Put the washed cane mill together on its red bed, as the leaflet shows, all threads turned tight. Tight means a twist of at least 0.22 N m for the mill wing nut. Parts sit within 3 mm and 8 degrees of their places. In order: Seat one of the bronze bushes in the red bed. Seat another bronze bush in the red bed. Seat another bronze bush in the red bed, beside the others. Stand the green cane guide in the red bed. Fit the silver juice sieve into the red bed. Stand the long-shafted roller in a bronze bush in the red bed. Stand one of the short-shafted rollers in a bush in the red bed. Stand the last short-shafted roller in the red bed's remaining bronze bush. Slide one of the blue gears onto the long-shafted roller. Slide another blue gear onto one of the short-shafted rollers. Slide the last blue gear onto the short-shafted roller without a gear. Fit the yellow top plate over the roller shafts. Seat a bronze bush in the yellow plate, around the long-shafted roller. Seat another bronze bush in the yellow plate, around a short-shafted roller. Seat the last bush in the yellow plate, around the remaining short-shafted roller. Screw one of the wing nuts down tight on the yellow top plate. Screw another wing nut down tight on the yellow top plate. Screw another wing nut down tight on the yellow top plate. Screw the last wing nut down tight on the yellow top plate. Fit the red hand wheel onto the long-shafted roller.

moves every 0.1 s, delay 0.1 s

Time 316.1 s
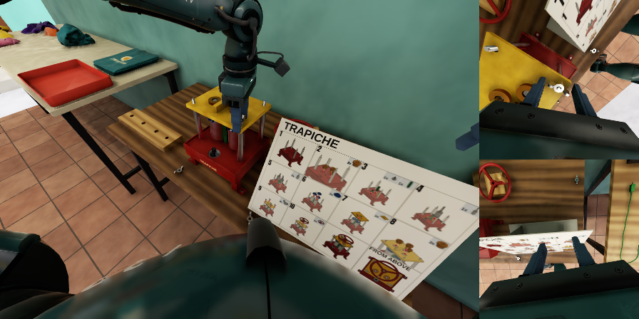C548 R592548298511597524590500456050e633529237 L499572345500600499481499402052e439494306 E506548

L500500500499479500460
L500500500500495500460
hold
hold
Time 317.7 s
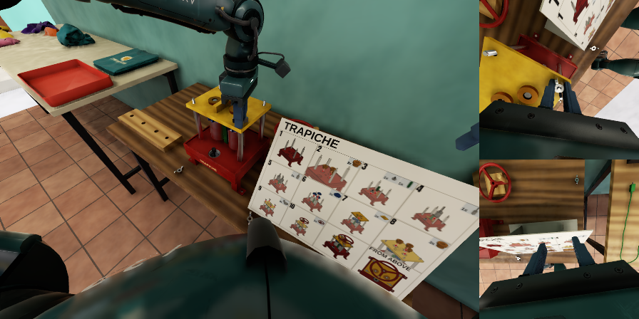C548 R592548298511597524590500456050e633529237 L499572345499600499456499410016e439495306 E506548

L499500500500555499500e492510506
L499500500500556499500
L499500500500557500500
L499500500500556500500
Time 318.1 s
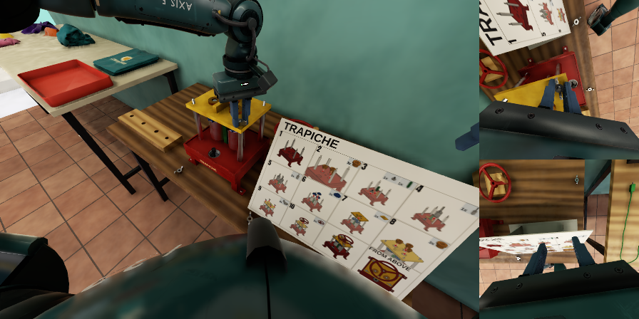C548 R592548298511597524590500456050e633529237 L499572345500600499404499472016e435500309 E506548

L499500500500557500500
L499500500500557500500
L499500500500556499500e496509504
L499500500500556499500
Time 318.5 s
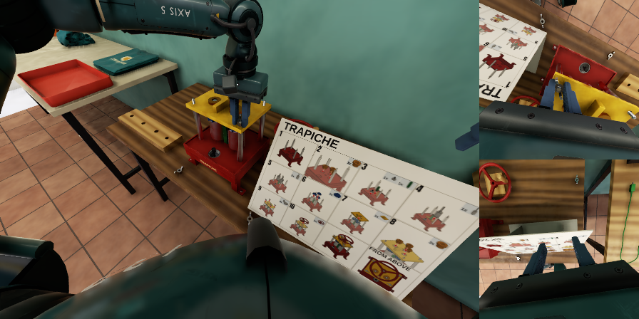C548 R592548298511597524590500456050e633529237 L499572345499600499415500553016e433506312 E506548

L499500500500556500500
L499500500500557500500
L500500500500557500500
L500500500500556500500e497507502
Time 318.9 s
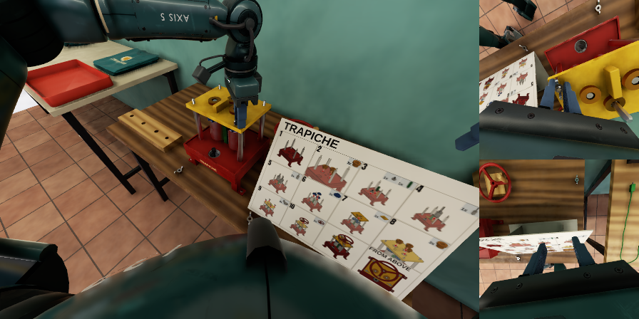C548 R592548298511597524590500456050e633529237 L499572345500600499483501599016e431510313 E506548

L500500500500556500500
L500500500500556500500
L500500500500556500500
L500500500500556500500
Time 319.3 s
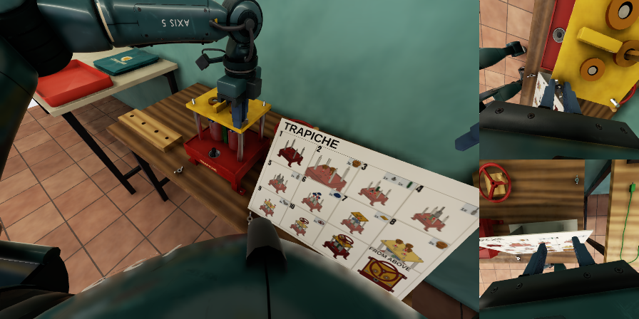C548 R592548298511597524590500456050e633529237 L499572345499600499561501579016e431514315 E506548

L500501500500557500500e500506502
L500501500500557500500
L500501500500557500500
L500501500500557500500
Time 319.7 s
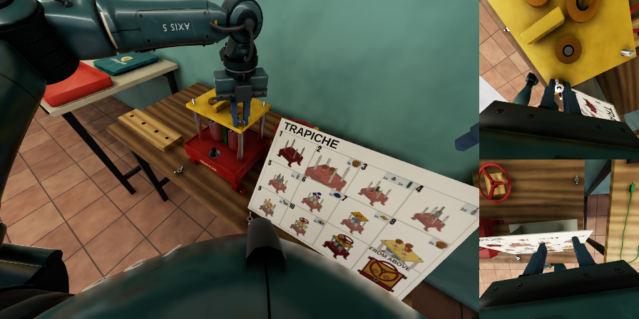C548 R592548298511597524590500456050e633529237 L499572345499600499600501507016e430517316 E506548

L500501500500556500500
L499501500499544500500e498503500
L499501500500523500500
hold
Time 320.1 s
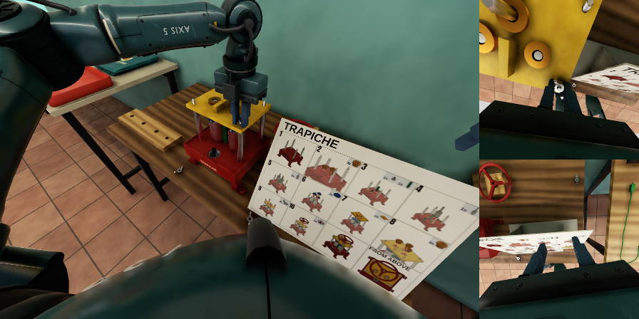C548 R592548298511597524590500456050e633529237 L499572345500600499582500443017e430519317 E506548

L500501500500503500500
hold
hold
L499501500500502500517
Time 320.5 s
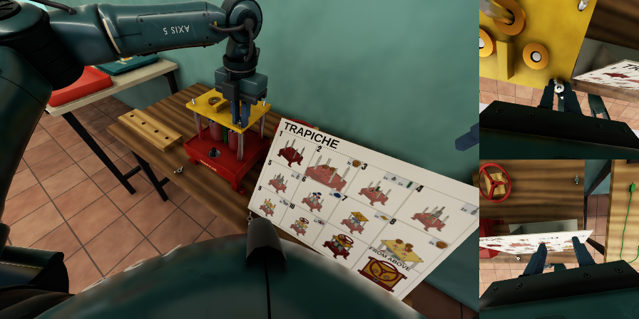C548 R592548298511597524590500456050e633529237 L499572345500600499581500441017e430519316 E506548

hold
hold
hold
L500501501
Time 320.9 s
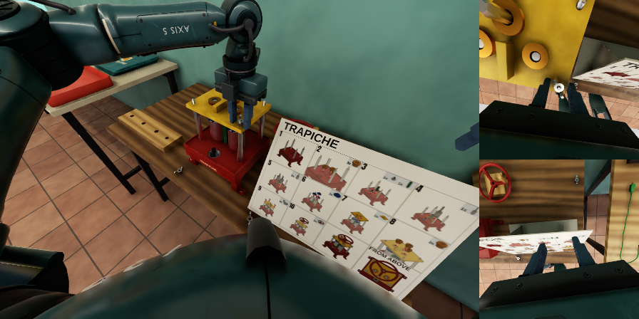C548 R592548299511597524590500456050e633529237 L499572345500600499580500440034e430519316 E506548

hold
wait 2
L500492501
L499482501500499500500
L497472500500494500500
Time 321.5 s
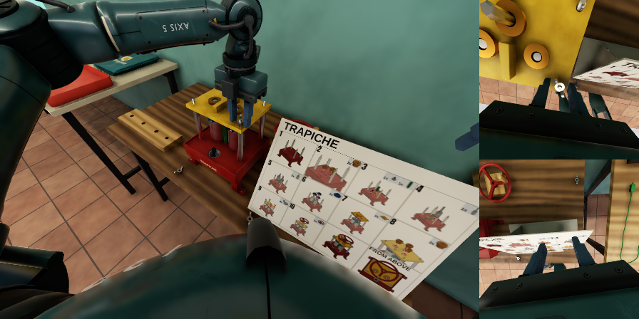C548 R592548298511597524590500456050e633529237 L499570346500600499580500440034e430519316 E506548

L494471500500488500506
L489483501500481500500
L485496502500475500500
L482504503500471500500
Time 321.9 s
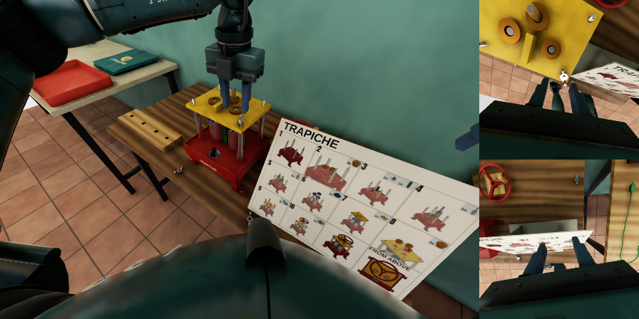C548 R592548299511597524590500456050e633529237 L495561346500600499591500459040e429514315 E506548

L481506503500469500500
L482506502500469500500
L482506502500469500500e484497494
L481506503500468500500e485496494
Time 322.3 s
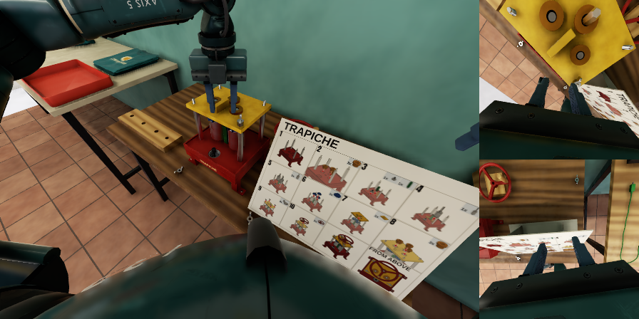C548 R592548298511597524590500456050e633529237 L488563347500600499600500504040e422514313 E506548

L481506503500468500500
L482506502500469500500
L482506502500469500500
L481506502500468500500
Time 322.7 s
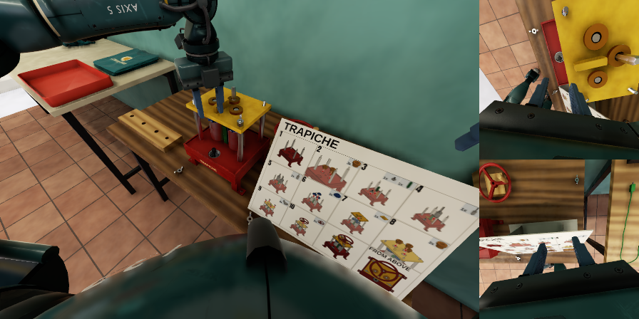C548 R592548298511597524590500456050e633529237 L479566348500600500587500549040e415514311 E506548

L481506503500468500500
L481506503500469500500
L482506503500469500500e488498493
L482506502500468500500e488498493
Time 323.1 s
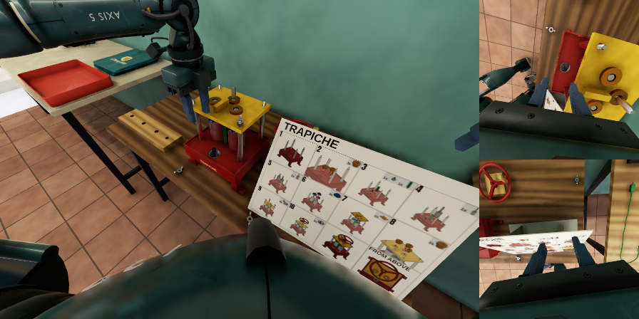C548 R592548298511597524590500456050e633529237 L471569349500600500555500584040e409515308 E506548

L481506502500468500500e488500493
L481506503500469500500e488501493
L481506503500468500500e489502494
L481506502500468500500e489502494
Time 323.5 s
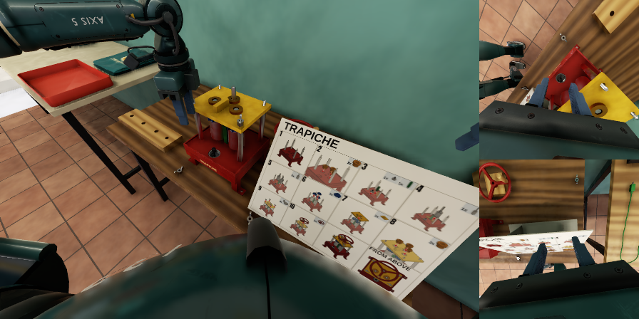C548 R592548298511597524590500456050e633529237 L463571350500600500510500599040e404514305 E506548

L482506502500468499500e489500493
L482506503500468499500
L481506503500469500500
L481506503500469500500
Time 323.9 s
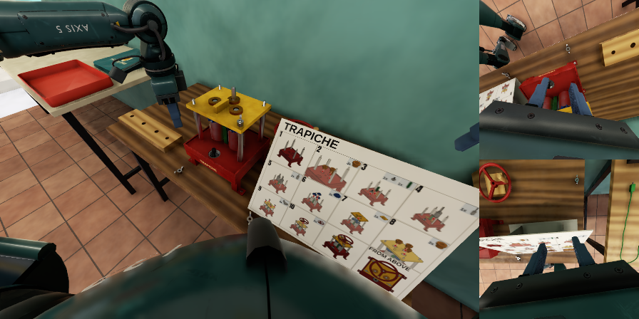C548 R592548299511597524590500456050e633529237 L455574351500600500462500593040e399515302 E506548

L482506503500468500500
L482511502500468500500
L481518502500469500500
L483532502500472500500e493509497
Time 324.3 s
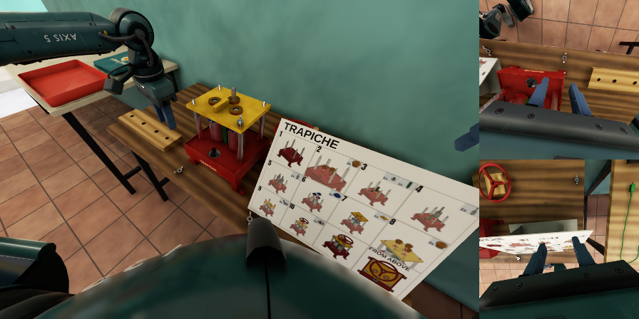C548 R592548298511597524590500456050e633529237 L447578352500600500424500565040e395517299 E506548

L486545503500477500500e495513500
L492552502500486500500e499516504
L496554501500493500500
L499553500
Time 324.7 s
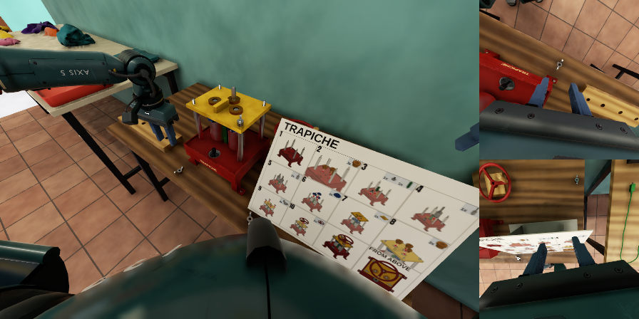C548 R592548298511597524590500456050e633529237 L442598353500600500409500541040e393522299 E506548

L500550500
L500541500
L500531500
L500520500
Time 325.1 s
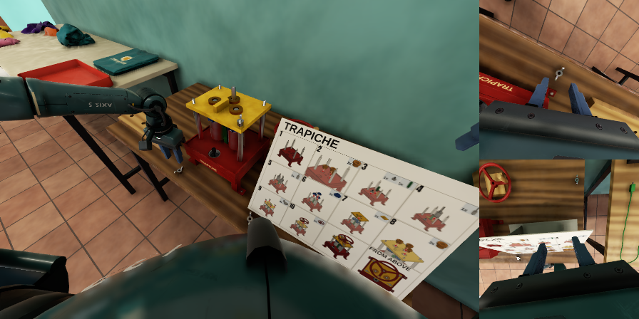C548 R592548298511597524590500456050e633529237 L442617353500600499408500540040e395530303 E506548

L500511501
L500504501
L500502500
hold
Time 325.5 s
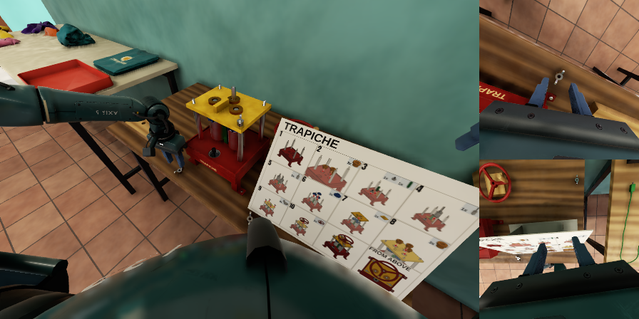C548 R592548298511597524590500456050e633529237 L442622353500600500409500540040e396533304 E506548

L500500500500499500500
hold
hold
hold
L500506500
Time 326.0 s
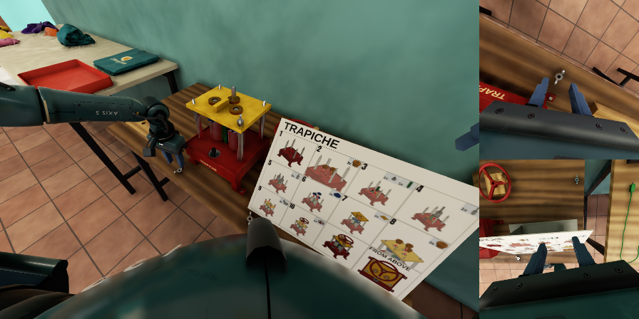C548 R592548298511597524590500456050e633529237 L442622353500600500408500540040e396533304 E506548

L500513500
L500519499
L500521500
L500519500
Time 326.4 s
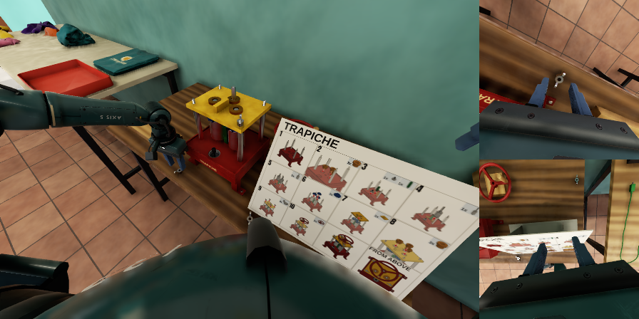C548 R592548298511597524590500456050e633529237 L442627353500600500408500540040e396536305 E506548

L500514500
L500509500
L500506500
L500503500
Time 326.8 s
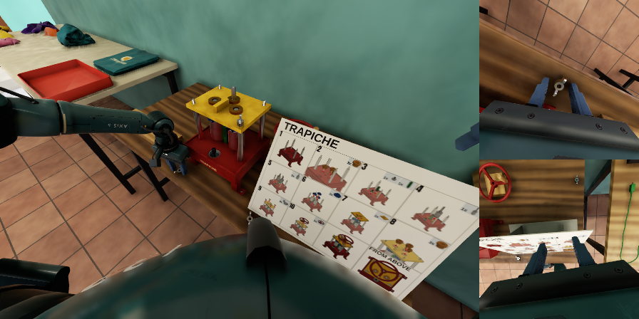C548 R592548298511597524590500456050e633529237 L442633353500600500408500540040e398539306 E506548

hold
L500500500500500500460
hold
hold
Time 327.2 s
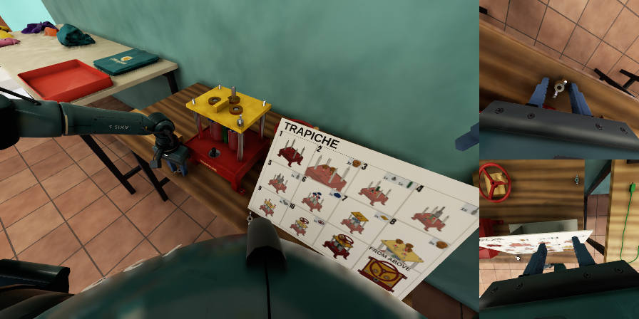C548 R592548298511597524590500456050e633529237 L442634353500600500408500540036e398539306 E506548

hold
hold
hold
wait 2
L500492500
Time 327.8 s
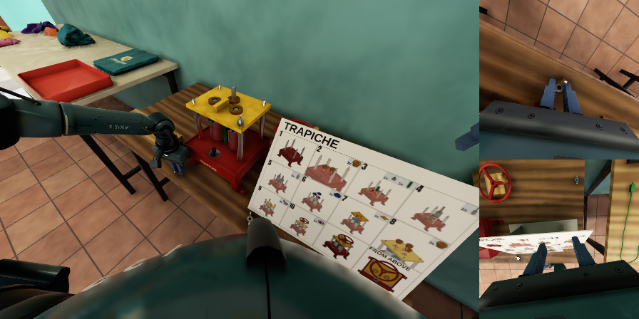C548 R592548298511597524590500456050e633529237 L442634353500600500408500540016e398540306 E506548

L500482500e497487497
L500471500
L500462500
L500454500
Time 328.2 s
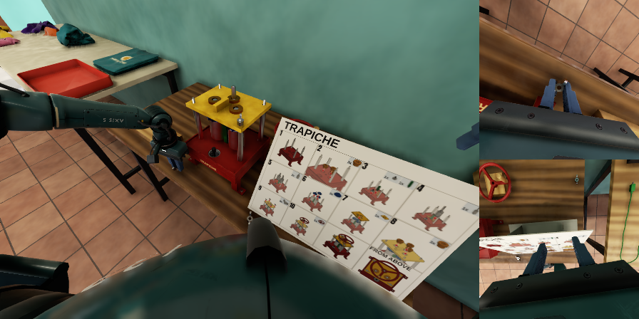C548 R592548298511597524590500456050e633529238 L442626353500600500408500540016e397535305 E506548

L500451499
L501449500500499500500
L503449502500496500500
L506451505499492500500e503479498
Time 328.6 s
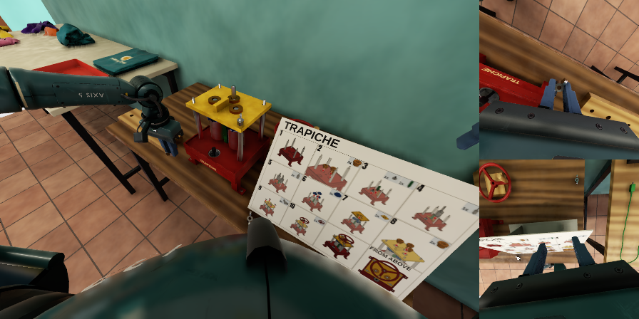C548 R592547298511597524590500456050e633529238 L442606353500600501408500539016e393526301 E506548

L509451508499488500500e509477502
L513452511499482500500
L516455514499477500500
L519461516500473500500
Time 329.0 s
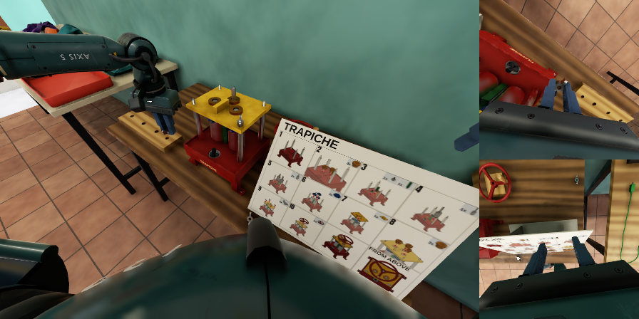C548 R592548299511597524590500456050e633529237 L446585356500600500402500522016e396518301 E506548

L521466517500471500500
L521468518500470500500
L521470518500471500500
L520472517500473500500
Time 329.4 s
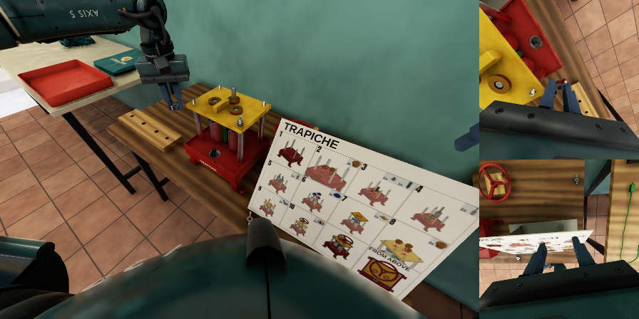C548 R592548298511597524590500456050e633529237 L454569364500600499402500479016e407511305 E506548

L518474515500475501500
L514480512500480501500
L511488509500485500500
L506501506500490500500
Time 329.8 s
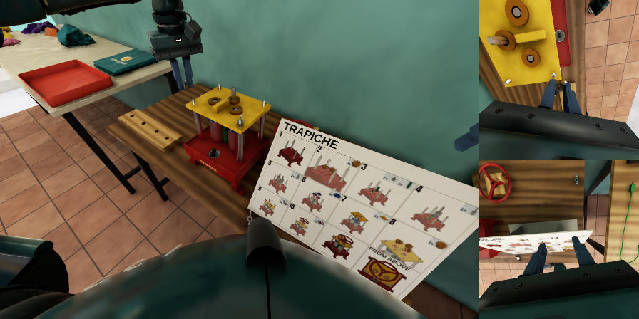C548 R592548298511597524590500456050e633529237 L462558370499600499416499446016e419507309 E506548

L503511504500495500500e505501502
L501512502500498500500
L500507500
L499504499
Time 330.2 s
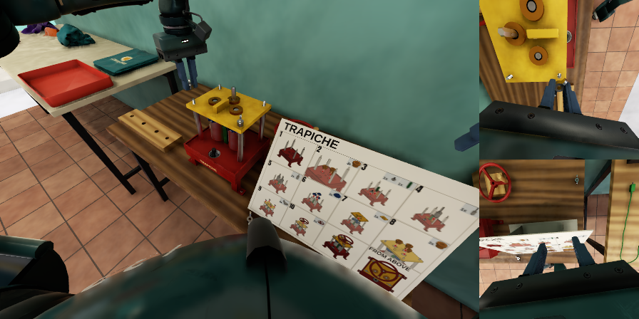C548 R592548298511597524590500456050e633529237 L464561372499600499422499438016e422507310 E506548

L500502500
L500501500
hold
hold
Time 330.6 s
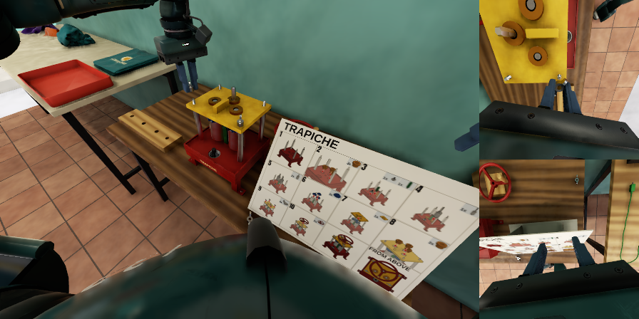C548 R592548298511597524590500456050e633529237 L464562372499600499422499437016e421508310 E506548

hold
hold
L500505500501500499500
L500511500
L500514500501500499500
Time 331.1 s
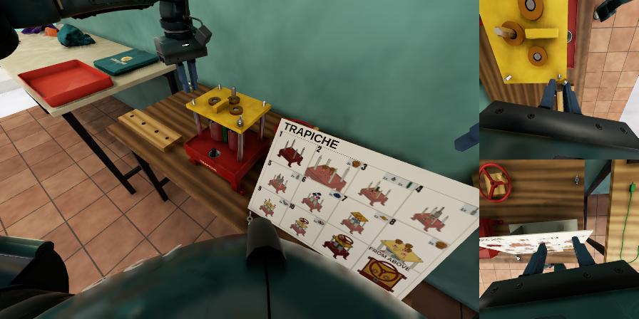C548 R592548298511597524590500456050e633529237 L464563372500600500422500438016e421508310 E506548

L501512500
L501509500501500500500
L500507499
L499504500
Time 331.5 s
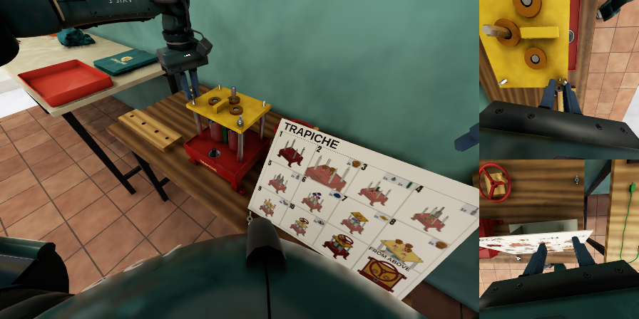C548 R592548298511597524590500456050e633529237 L464568372501600501422501438016e419510310 E506548

hold
L500500500
hold
L500500500500497500500
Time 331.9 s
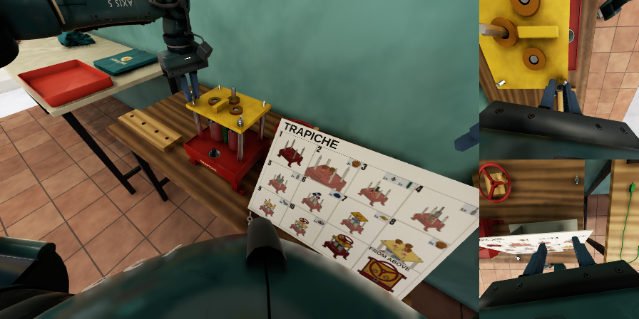C548 R592548298511597524590500456050e633529237 L464569372501600501422501438016e419510310 E506548

L500501500500481500500
L500502500500464500500
L500503500500457500500
L500503500500459500500
